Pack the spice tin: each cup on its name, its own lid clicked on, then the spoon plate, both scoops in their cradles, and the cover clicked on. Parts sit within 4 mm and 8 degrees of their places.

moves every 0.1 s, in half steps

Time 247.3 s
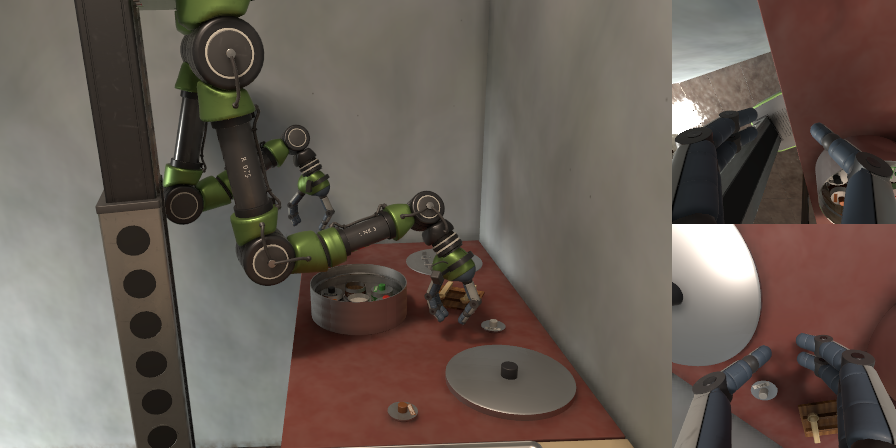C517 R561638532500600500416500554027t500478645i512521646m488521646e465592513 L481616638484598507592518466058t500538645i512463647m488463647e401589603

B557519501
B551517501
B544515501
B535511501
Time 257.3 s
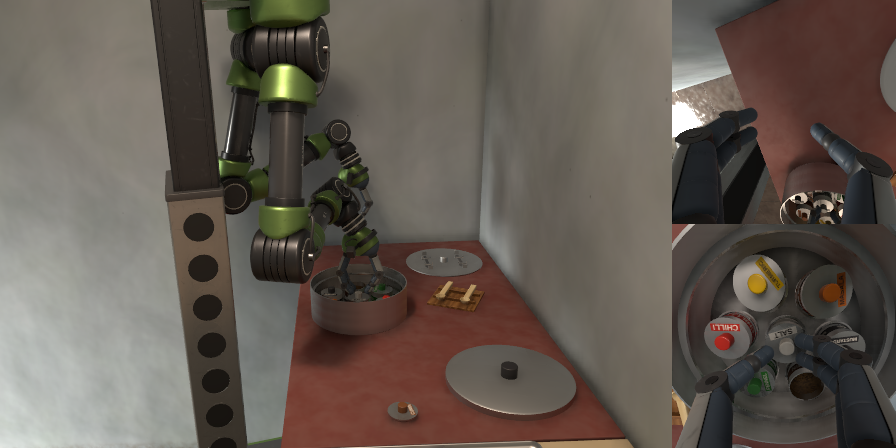C517 R511639574497600496403498525024t500480645i512520646m488520646e473588498 L506616654484598507593518467058t500538645i512463647m488463647e427589620

R524416468502520499500
R544424439502538499500i500501500m500501500
R562446410501556497500t500499500
R576472391499568498500
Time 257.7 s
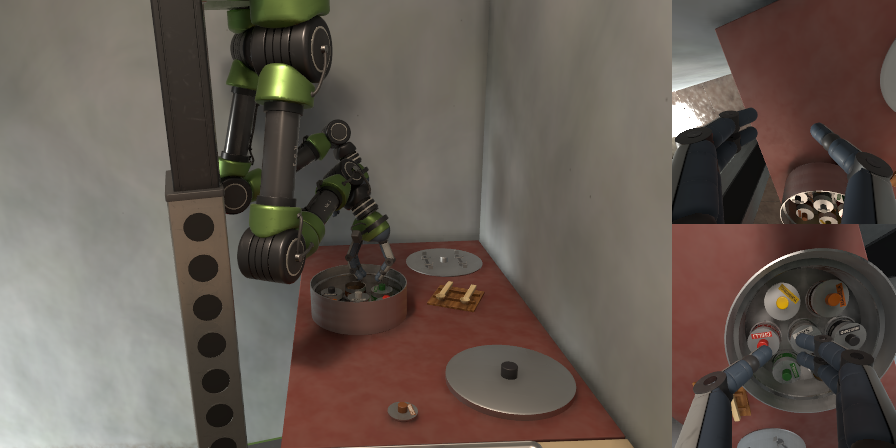C517 R518627565496600498411498545027t500478645i512521646m488521647e468588498 L506616654484598507593518467058t500538645i512463647m488463647e427589620

R582488383499574498500
R583496378499578498500
R580500377498578497500
R573500372498576497500
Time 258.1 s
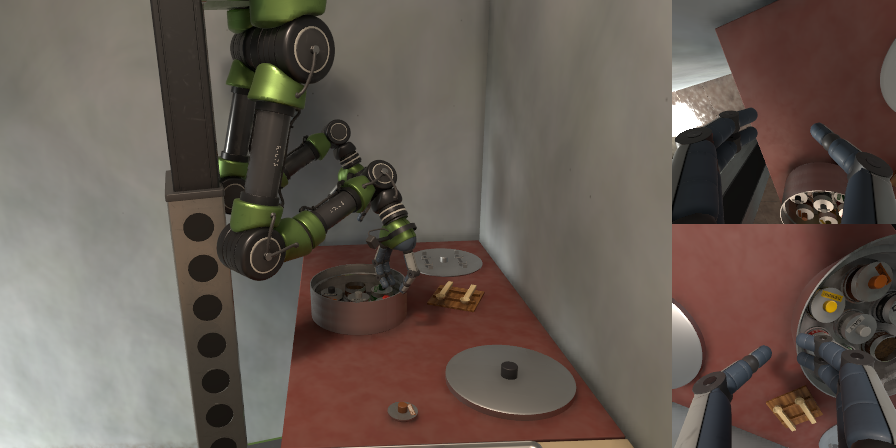C517 R531626545496600500438498578027t500478645i512521646m488521647e457588506 L506616654484598507593518467058t500538645i512463647m488463647e427589620

R564500368498574497500
R548500361498572497500
R532500356496572497500
R515500354495570496500
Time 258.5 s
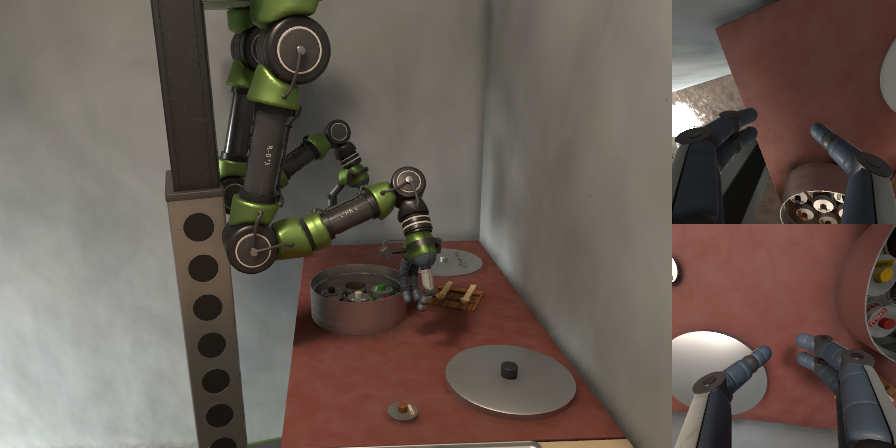C517 R539626523497600501474498597027t500478645i512521646m488521647e454589518 L506616654484598507593518467058t500538645i512463647m488463647e427589620

R498500352495570496500
R478500354496570497500
R464500357496570497500
R453500359497568499500
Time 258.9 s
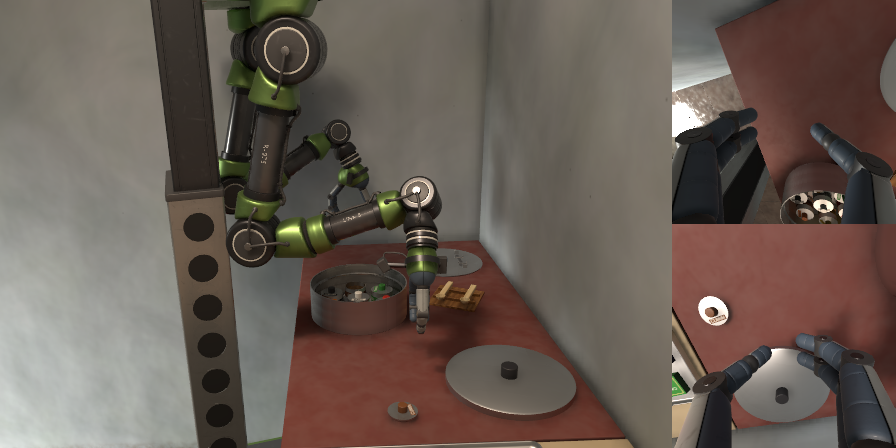C517 R536626500499600502513498599027t500478645i512521646m488521647e456590529 L506616654484598507593518467058t500538645i512463647m488463647e427589620

R448502362495566498500
R446510363496562500500
R449526375496556500500
R456556396496546500500
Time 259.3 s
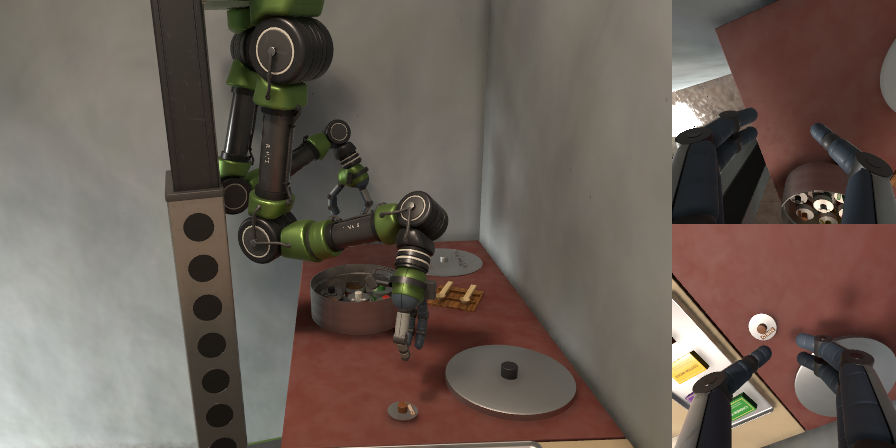C517 R528628478500600501545499589027t500478645i512521646m488521647e462591535 L506616654484598507593518467058t500538645i512463647m488463647e427589620

R467572425496532500500
R480572456
R490554478
R496532493
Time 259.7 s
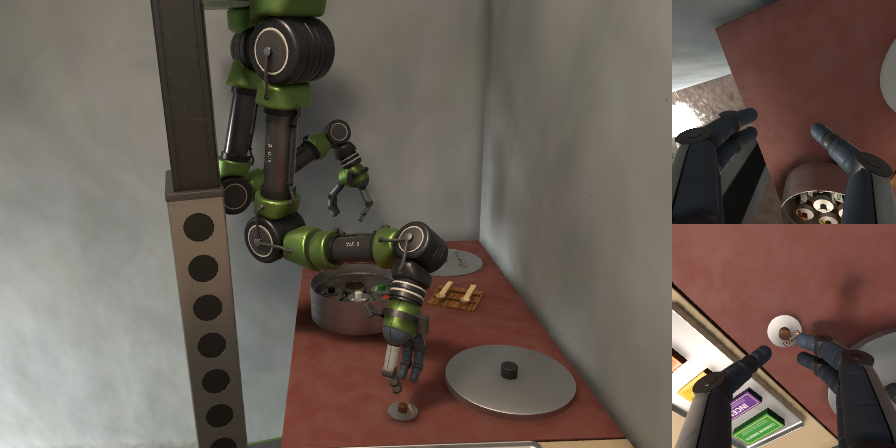C517 R525639471500600500554500584027t500478645i512521646m488521647e465591537 L506616654484598507593518467058t500538645i512463647m488463647e427589620

R499514498
hold
R500500500
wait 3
R497510499502502499500
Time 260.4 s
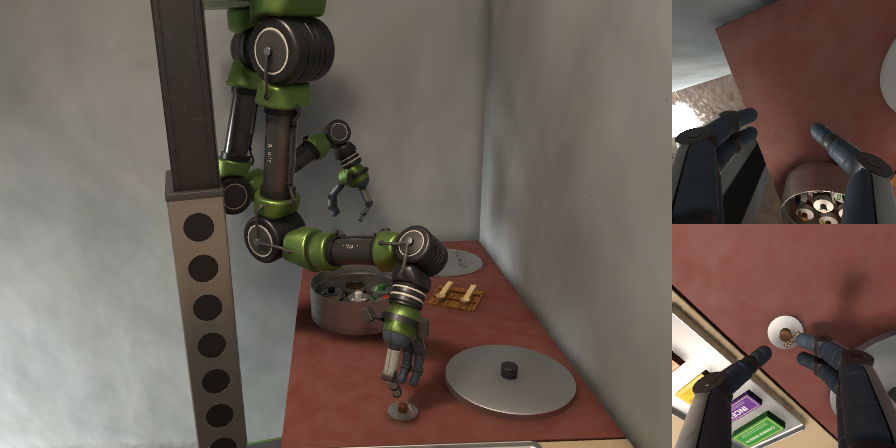C517 R525640471500600499554501584027t500478645i512521646m488521647e465591537 L506616654484598507593518467058t500538645i512463647m488463647e427589620

R497522499t500504500i500496500m500496500
R497540499m500495500
R497552499t500504500i500495500m500495500
R498552501t500504500i500495500m500495500
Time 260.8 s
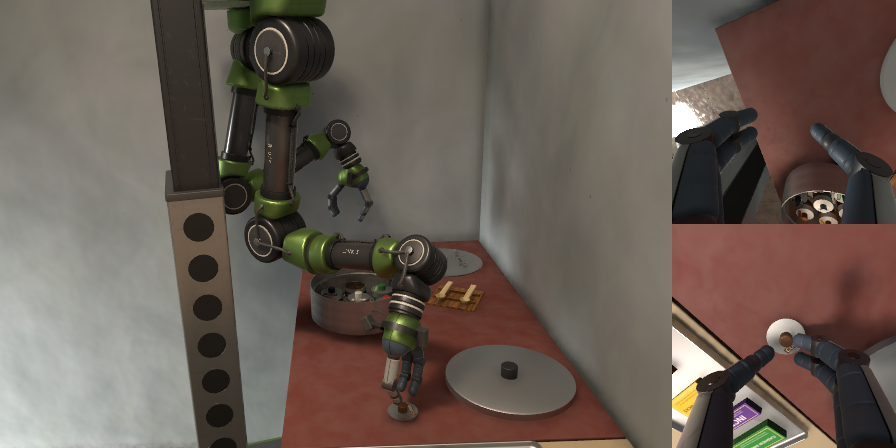C517 R525645471500600500555500583020t500481645i512518646m488517647e465591537 L506616654484598507593518467058t500538645i512463647m488463647e427589620

R498542501t500504500i500495500m500495500
R498526501t500504500i500495500m500495500
Rt500504500i500495500m500495500
Rt500505500i500495500m500495500
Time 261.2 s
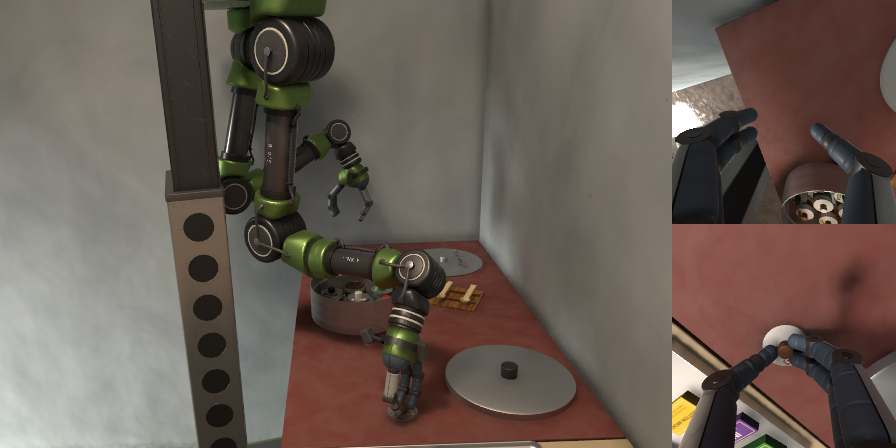C517 R525651471500600500555500583011t500485645i512513647m488513647e465591537 L506616654484598507593518467058t500538645i512463647m488463647e427589620

Rt500503499i500498499m500497499
Rt500508496i500494497m500493497
Rt500513493i500490495m500489495
Rt500514493m500489495
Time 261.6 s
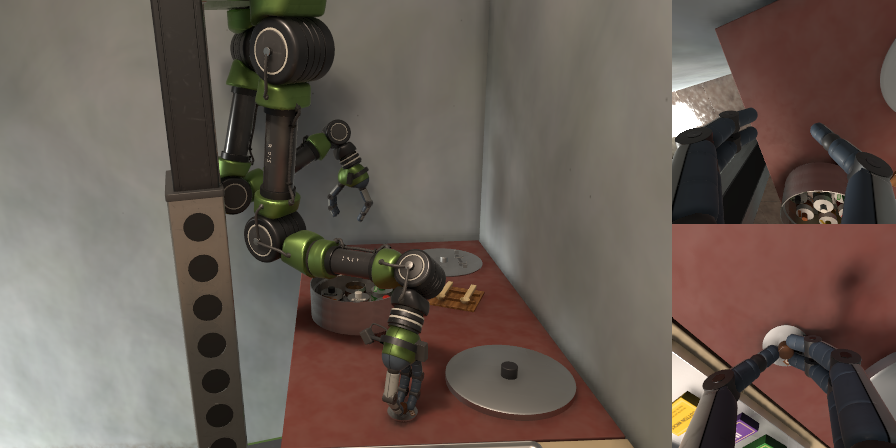C517 R524651471500600500555500583007t500487644i512511646m488511646e465591537 L506616654484598507593518467058t500538645i512463647m488463647e427589620

Ri500490496
Rt500513495m500489496
hold
R500492500
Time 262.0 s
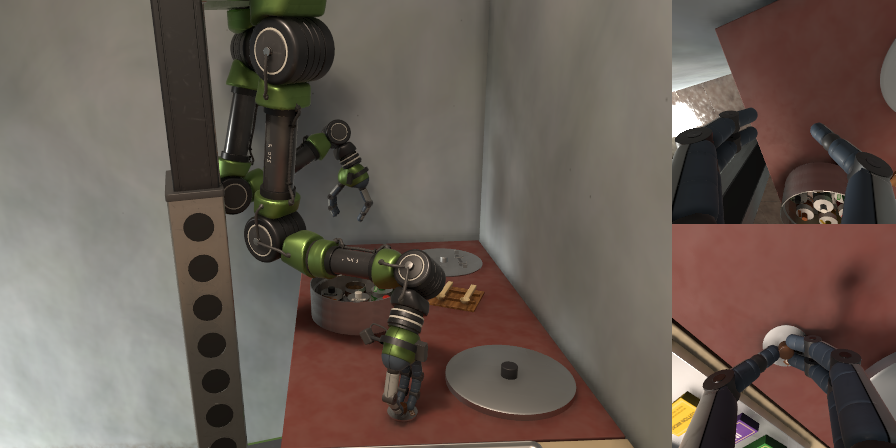C517 R524651471500600500555500583007t500487644i512511646m488511646e465591537 L506616654484598507593518467058t500538645i512463647m488463647e427589620

R500480500
R501452502
R504418507500498500500
R512394521500492500500
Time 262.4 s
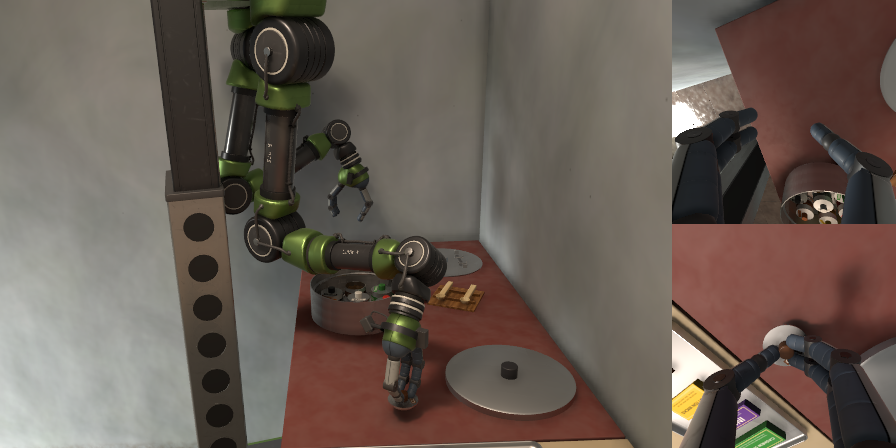C517 R525642471500600500555500584007t500488644i512511646m488511646e465591537 L506616654484598507593518467058t500538645i512463647m488463647e427589620

R523382545500480500500
R537396571500468500500
R552420597500454500500
R562450614501446502500
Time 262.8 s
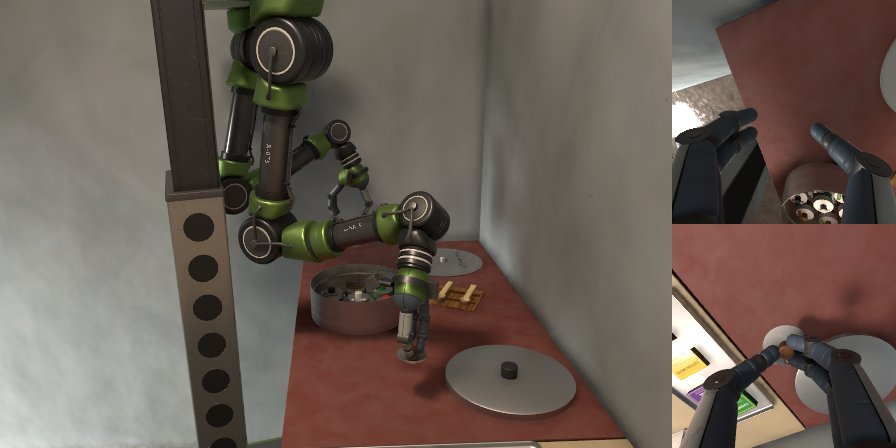C517 R531626483500600499539501592007t500488644i512511646m488511646e462591535 L506616654484598507593518467058t500538645i512463647m488463647e427589620

R567474625503438501500
R570490630503436501500
R571498632502434499500
R566500635502436499500
